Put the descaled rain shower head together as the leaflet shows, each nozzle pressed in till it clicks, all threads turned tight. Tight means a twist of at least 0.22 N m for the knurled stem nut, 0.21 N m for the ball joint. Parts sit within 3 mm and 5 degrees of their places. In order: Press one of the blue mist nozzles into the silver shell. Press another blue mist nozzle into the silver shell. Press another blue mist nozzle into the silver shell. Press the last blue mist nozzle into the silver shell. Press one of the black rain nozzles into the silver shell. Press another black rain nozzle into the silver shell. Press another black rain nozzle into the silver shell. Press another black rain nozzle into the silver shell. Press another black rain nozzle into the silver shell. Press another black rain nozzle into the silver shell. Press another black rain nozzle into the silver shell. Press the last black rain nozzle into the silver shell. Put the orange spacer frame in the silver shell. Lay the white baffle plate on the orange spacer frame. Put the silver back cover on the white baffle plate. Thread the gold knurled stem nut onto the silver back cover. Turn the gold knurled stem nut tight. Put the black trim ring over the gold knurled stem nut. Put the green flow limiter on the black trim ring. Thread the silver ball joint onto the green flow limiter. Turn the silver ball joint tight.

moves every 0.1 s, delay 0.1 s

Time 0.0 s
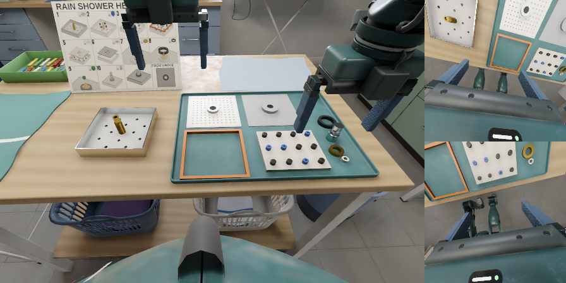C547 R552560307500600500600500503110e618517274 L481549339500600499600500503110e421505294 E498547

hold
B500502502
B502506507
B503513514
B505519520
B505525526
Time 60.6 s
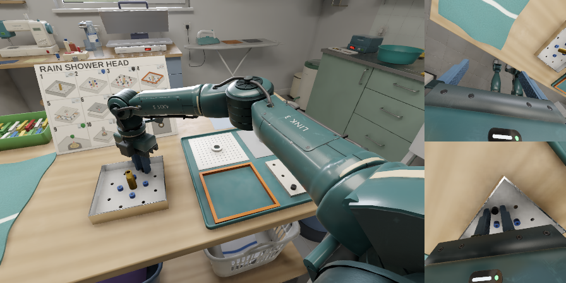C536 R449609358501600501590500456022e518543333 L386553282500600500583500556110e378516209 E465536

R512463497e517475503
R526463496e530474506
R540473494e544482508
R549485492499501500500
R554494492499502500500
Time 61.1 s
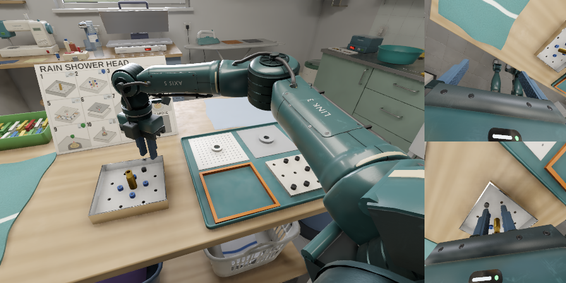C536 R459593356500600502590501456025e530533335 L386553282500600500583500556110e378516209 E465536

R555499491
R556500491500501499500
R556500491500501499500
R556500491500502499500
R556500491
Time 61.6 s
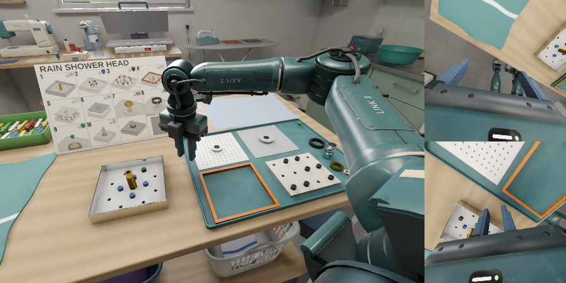C536 R487592350500600502589501454025e559533335 L386553282500600500583500556110e378516209 E465536

R556500490
R556501490499501500500
R556501491499502499500
R556500491500502499500
R557500491
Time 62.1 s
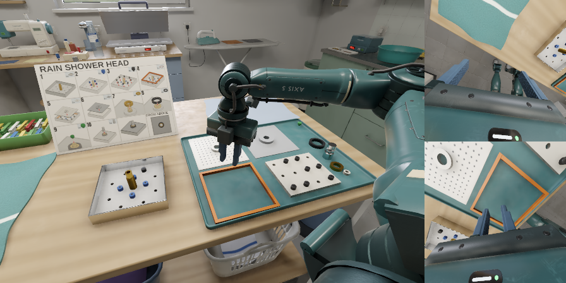C536 R515592345500600501588501452025e586537324 L386553282500600500583500556110e378516209 E465536

R556500491500501500500
R556500490499502499500
R554503490
R551508491500501499500e528519456
R542515493500501500500e521517462
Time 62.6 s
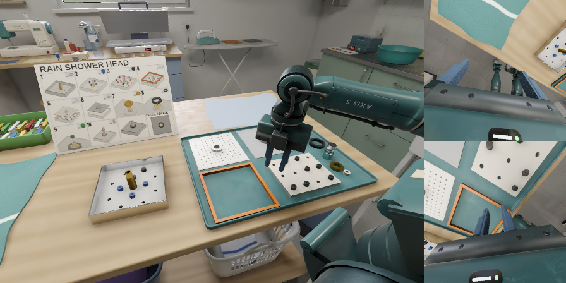C536 R543592339500600501586500450025e608545303 L386553282500600500583500556110e378516209 E465536

R528521495e513511473
R515521498e506504486
R507517500500500499500e502503494
R502510500
hold
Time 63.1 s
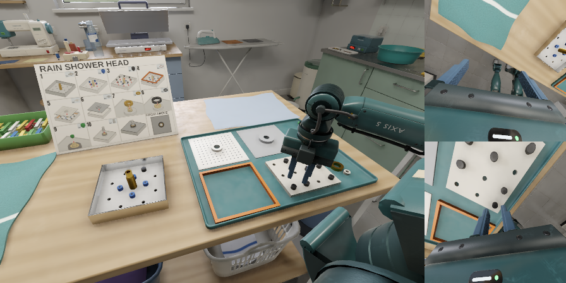C536 R556601337500600500586500449025e615551291 L386553282500600500583500556110e378516209 E465536

hold
hold
hold
hold
R499509500
R498517500
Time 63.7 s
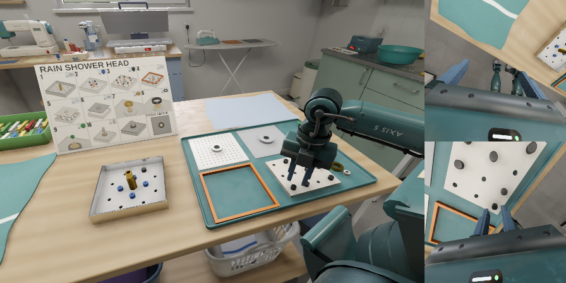C536 R556603337500600501586500449025e615551291 L386553282500600500583500556110e378516209 E465536

R499518500
R499512500
R500507499
hold
hold
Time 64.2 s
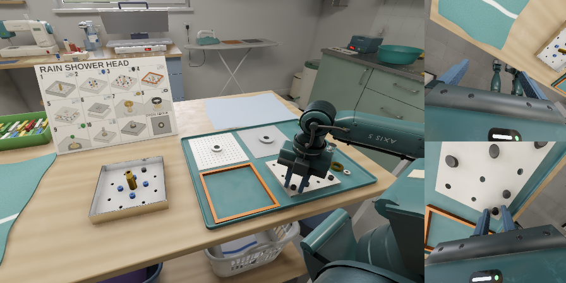C536 R556609336500600500586500449025e615550291 L386553282500600500583500556110e378516209 E465536

R500499500500500500475
hold
hold
hold
R500499500
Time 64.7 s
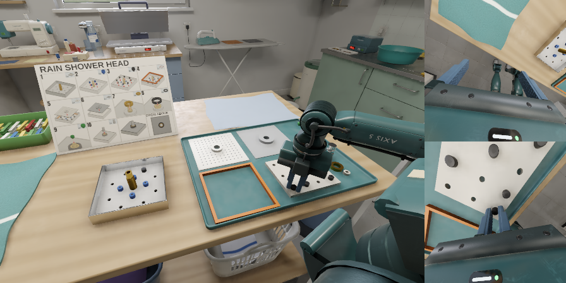C536 R556609336500600500586500449014e615550291 L386553282500600500583500556110e378516209 E465536

R500491500
R499480500
R496466501
R490458501
R476460502
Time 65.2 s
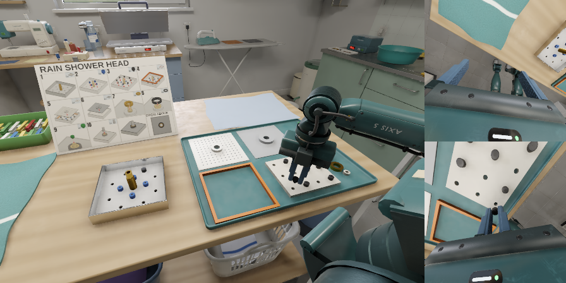C536 R555599337500600501586501449013e614550291 L386553282500600500583500556110e378516209 E465536

R461470504499499500500
R450483506
R447494507500499500500
R445499506
R445500506500499501500
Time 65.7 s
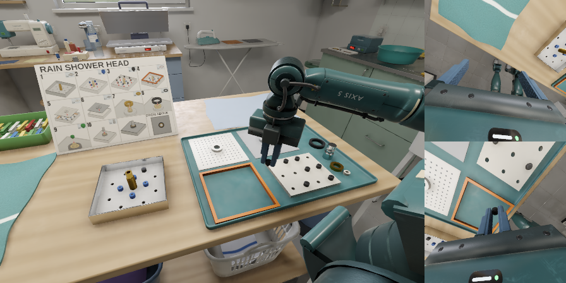C536 R533588339501600500587499450013e603543310 L386553282500600500583500556110e378516209 E465536

R444501506500498501500e456482535
R445501506e453482531
R445500506501499501500e451484527
R445500506500499501500
R445501506500498501500
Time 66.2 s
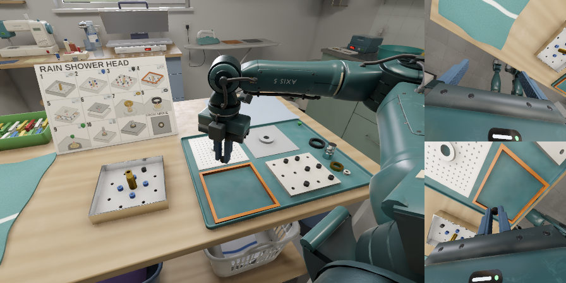C536 R505588343501600501588499452013e580534328 L386553282500600500583500556110e378516209 E465536

R446501506
R446500506
R445500506500499501500
R446500506
R446501506501498500500
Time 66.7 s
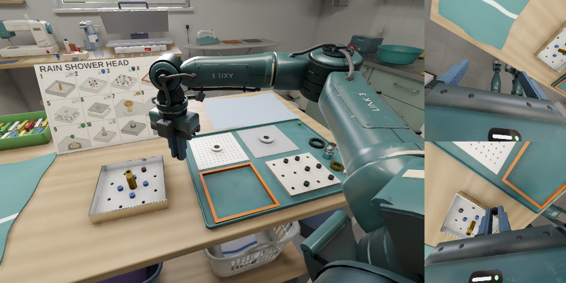C536 R476588347501600500589499454013e552531336 L386553282500600500583500556110e378516209 E465536

R446500507
R446500506e445498492
R449501506500499501500
R453502506
R461505505
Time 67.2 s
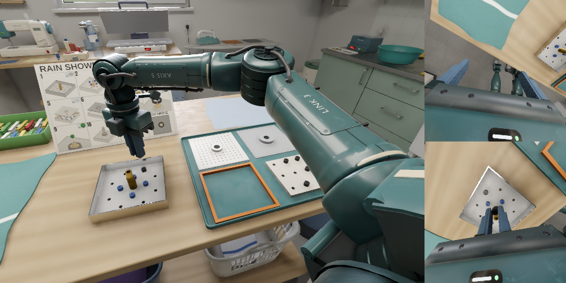C536 R449588350501600501590499455013e523531333 L386553282500600500583500556110e378516209 E465536

R471507504501499500500
R482508504
R491508503
R497505502500500501500
hold
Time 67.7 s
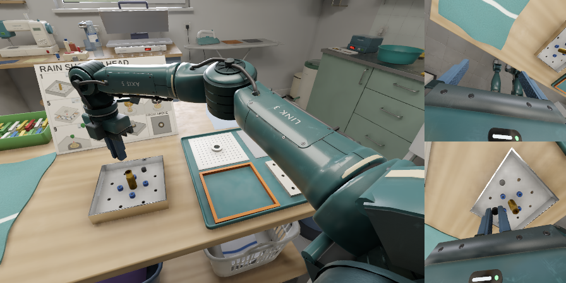C536 R437592352501600501590500456013e507535328 L386553282500600500583500556110e378516209 E465536

hold
hold
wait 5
R496506504
R492513508
R493522507
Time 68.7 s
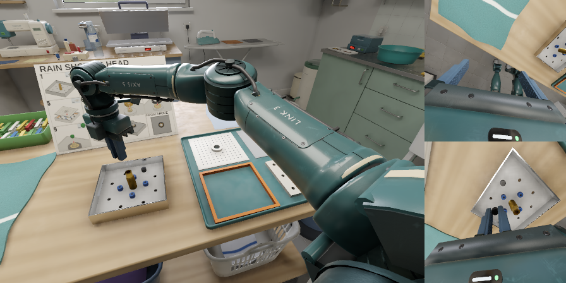C536 R437592353500600501590500456013e507535328 L386553282500600500583500556110e378516209 E465536

R497526503
R500522500
R500514500
R500507500
hold
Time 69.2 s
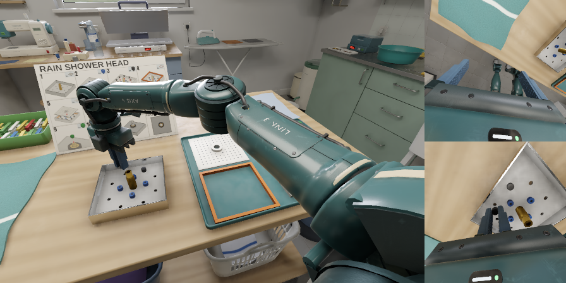C536 R435603355500600501590500456013e504541326 L386553282500600500583500556110e378516209 E465536

hold
hold
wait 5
R499506500
R499511500
R499513500
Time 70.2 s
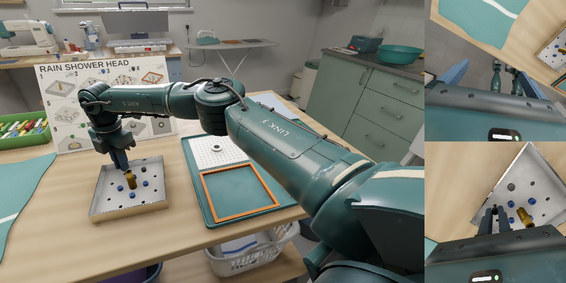C536 R435605355500600501590500456013e504542326 L386553282500600500583500556110e378516209 E465536

R500512501
R500511500
R500511500
R501513500
R501514499
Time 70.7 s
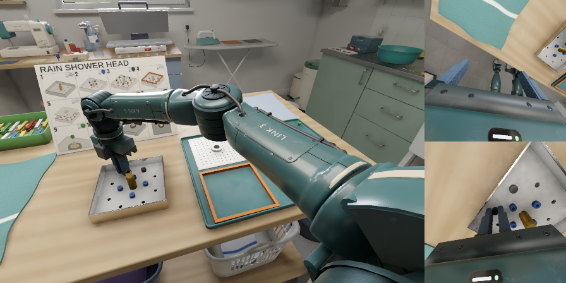C536 R435609355500600502590501456013e503545326 L386553282500600500583500556110e378516210 E465536

hold
hold
R500504500
R500500500
R500499500
hold
